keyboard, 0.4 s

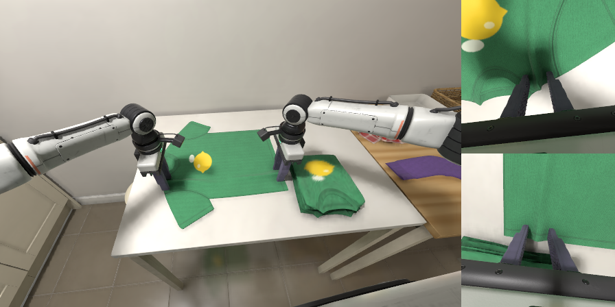R 169 523 396, 0 100 0, -9 0 100, 39. L -218 523 359, 0 100 1, 9 1 -100, 35. Base. Head -12 47. Camera 537, 0 73 68, 100 0 0

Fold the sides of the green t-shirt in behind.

R> d1 f1 s1 x10 L> a1 x6
